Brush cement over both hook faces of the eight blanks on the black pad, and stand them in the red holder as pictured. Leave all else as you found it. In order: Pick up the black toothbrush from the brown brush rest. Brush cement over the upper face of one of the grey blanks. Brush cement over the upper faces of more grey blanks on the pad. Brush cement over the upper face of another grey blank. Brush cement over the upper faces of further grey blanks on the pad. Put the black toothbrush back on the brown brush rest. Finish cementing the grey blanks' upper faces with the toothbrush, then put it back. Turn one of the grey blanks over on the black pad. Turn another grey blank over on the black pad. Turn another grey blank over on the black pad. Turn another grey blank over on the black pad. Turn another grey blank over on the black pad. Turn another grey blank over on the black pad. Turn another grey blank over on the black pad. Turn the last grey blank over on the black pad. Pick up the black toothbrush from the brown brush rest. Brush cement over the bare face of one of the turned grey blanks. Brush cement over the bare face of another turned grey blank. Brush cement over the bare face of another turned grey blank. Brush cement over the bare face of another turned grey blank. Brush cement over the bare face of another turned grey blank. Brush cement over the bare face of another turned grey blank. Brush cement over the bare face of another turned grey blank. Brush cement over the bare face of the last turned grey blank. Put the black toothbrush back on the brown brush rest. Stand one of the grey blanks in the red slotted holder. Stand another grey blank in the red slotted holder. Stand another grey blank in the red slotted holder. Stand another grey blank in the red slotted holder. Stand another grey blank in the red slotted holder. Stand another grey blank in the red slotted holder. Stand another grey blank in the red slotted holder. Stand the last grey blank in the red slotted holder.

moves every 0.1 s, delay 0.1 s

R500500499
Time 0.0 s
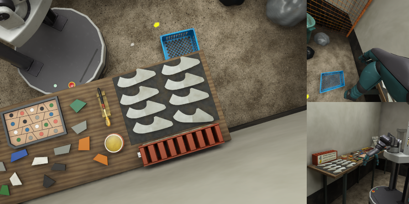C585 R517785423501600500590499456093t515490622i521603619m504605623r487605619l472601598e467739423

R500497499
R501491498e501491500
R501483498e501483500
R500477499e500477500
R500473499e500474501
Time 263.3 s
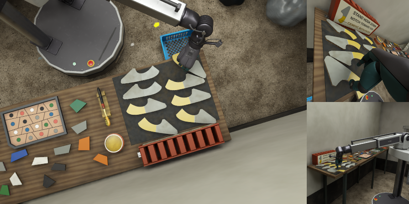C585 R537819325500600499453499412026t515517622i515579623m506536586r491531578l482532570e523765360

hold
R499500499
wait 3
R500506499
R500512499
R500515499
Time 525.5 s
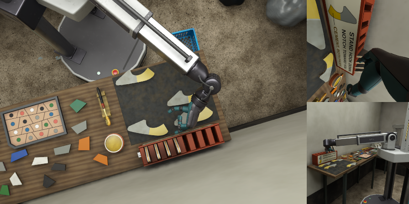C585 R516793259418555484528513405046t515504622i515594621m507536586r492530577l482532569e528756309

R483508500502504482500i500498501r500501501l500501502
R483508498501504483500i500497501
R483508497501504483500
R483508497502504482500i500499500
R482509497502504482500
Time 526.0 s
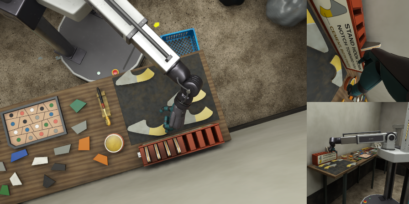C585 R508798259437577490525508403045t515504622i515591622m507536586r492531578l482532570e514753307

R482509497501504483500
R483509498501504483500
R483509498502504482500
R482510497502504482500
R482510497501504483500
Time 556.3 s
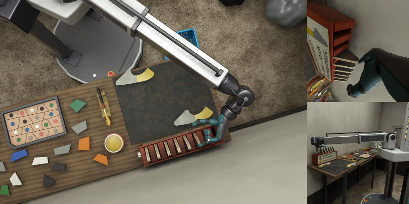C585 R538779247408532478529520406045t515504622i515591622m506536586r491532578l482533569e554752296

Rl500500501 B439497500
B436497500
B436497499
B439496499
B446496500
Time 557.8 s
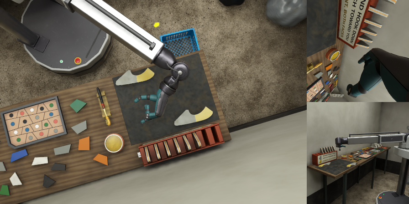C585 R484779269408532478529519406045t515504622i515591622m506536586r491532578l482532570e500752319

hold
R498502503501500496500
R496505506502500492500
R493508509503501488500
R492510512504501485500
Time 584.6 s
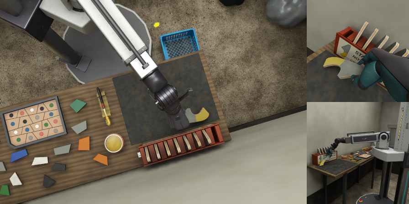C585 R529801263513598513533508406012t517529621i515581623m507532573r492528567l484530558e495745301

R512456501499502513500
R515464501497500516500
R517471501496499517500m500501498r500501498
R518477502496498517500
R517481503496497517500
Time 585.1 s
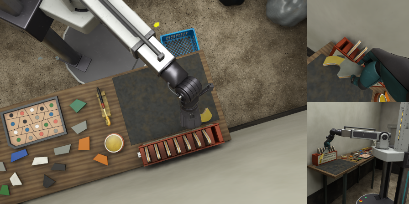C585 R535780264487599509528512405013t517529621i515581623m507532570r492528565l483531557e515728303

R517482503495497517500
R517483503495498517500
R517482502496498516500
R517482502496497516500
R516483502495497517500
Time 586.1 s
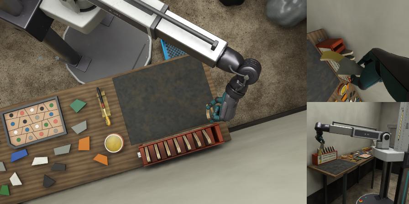C585 R551760267431571489528512405013t517530621i515581623m507532570r493529565l483531557e555721310

R514486502496498514500
R510489502497498510500
R506493500498499506500
hold
R500500500500500501500
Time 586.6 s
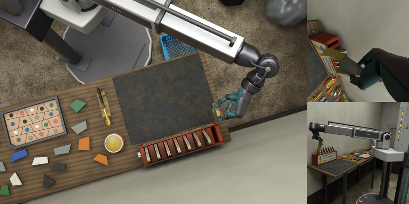C585 R556753268419557484528513405012t519529621i514581623m507532570r492528564l483531557e564722313

hold
hold
hold
hold
R499500498t499512496i501490500
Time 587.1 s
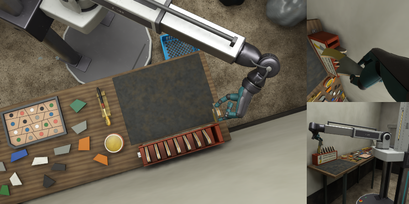C585 R556754268419556484528513405012t519529621i514581623m507532570r492528564l483531557e565722313

hold
hold
hold
R502501488501498503500
R503503476503496505500
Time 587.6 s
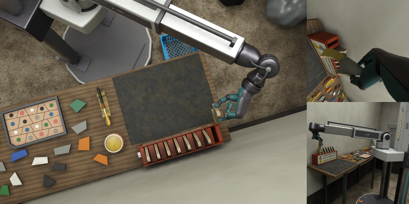C585 R556754267418555483528513405013t519529621i514581623m507532570r492528564l483531557e565722311

R506505465503496505500
R508506460502497504500
R508509466
R506510476500499501500
R504507488
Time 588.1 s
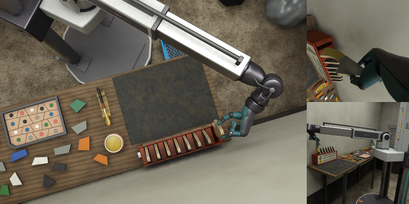C585 R559757249415550482532519407013t519529621i514581623m507532570r492528564l483531557e570726295

hold
hold
hold
hold
hold
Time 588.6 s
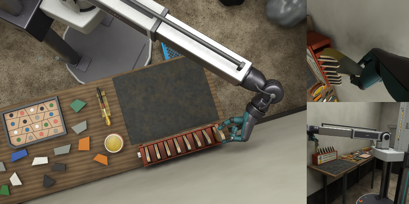C585 R560758248415550481532519407013t518529621i514581623m507532570r492528564l483531557e570727295

Rt498512496
R500499500
hold
hold
hold
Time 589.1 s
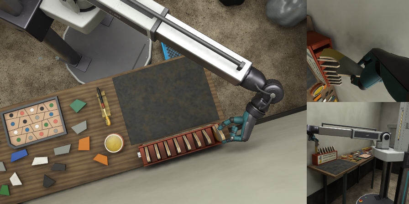C585 R560758248415550481532519407013t517529621i514581623m507532570r492528564l483531557e570727295

R501502498499502500500
R502504497499503499500
R502509497499502500500
R501513498
R500509499500500500500
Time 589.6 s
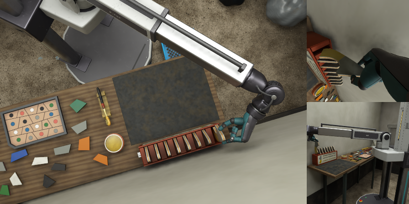C585 R560760247415550483529518406013t517529621i514581623m507532570r492528564l483531557e572729294

Rt501512496
hold
R500500500
R500502499
R501509499
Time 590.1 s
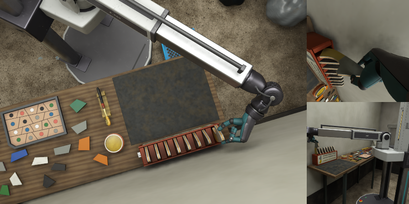C585 R560763247415550483529518406013t517529621i514581623m507532570r492528564l483531557e572731294

R502517498
R505525499
R508532500
R507536500
R504537498
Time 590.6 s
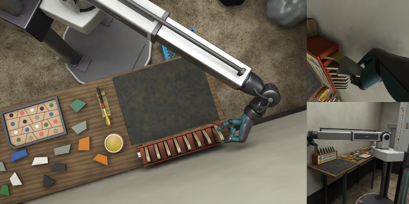C585 R563775247415549483529518406013t517529621i514581623m507532570r492528564l483531557e574744293

R501531497
R500524498
R500518499
R500513499
R500507499
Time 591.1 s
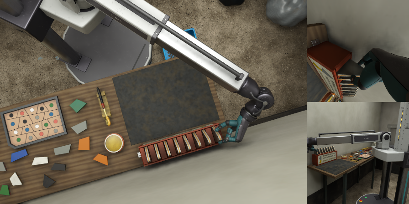C585 R563790246415549483529518406013t517529621i514581623m507532570r492528564l483531557e575756292

hold
R500500500
hold
Rt501509497i501492500
R500499500t500503499i500497500r500500499
R500498500t500499500i500501500r500500499l499500500
Rr499500500l499500500
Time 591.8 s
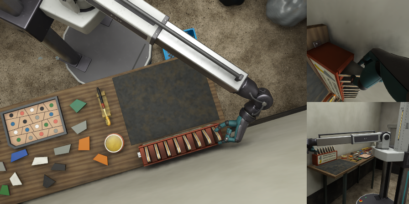C585 R563791245415550483529518406014t517529621i514582623m507532570r492528564l483531557e575756292

R501498500t500499500i500501500r499500500l501500500
R509494504t500499500r501500500l501500500
R515490511t500497500i500503500r501500500
R509488526t499491500i500507499m500500505r500500503l500500502
R498488540499500500500t499483500i501511498m500501511r499499505l500500508
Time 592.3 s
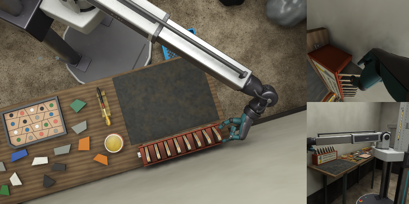C585 R567787251415550483530518406020t517525621i514586623m507532571r492528565l483531557e578752297

R490488548t499480501i501511498m500501511r499502509l500500510
R486489550t499485500m499503510l500500505
R485490548t499492500i500502499m499503507r500501504l500500505
R486491546t499497500i500499500r500501503l500500504
R489492537r500501503
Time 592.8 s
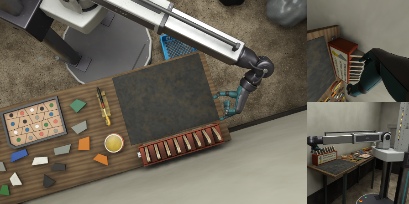C585 R561782275415550481530516406046t516505622i515596621m506535585r492530575l482531566e572748317

R493494526i500498501m500501501
R496497512i500498501r500501501l500501502
Ri500497501m500500501
Rl500501502
Ri500497501
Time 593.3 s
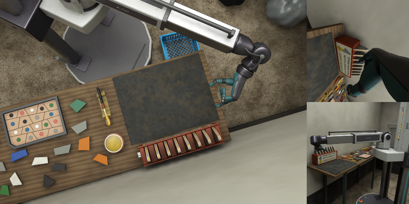C585 R558780285415550482530517406046t515504622i515593622m506536587r492531578l482532569e568746328

Ri500498500
hold
hold
hold
hold
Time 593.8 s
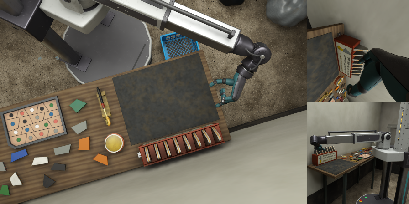C585 R559780285415550482530517406045t515504622i515591622m506536587r492532578l482532570e568746328

hold
hold
hold
hold
hold
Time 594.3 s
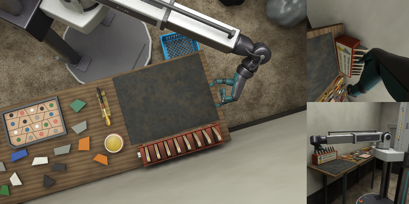C585 R559780285415550482530517406045t515504622i515591622m506536587r492532578l482532570e568746328

done
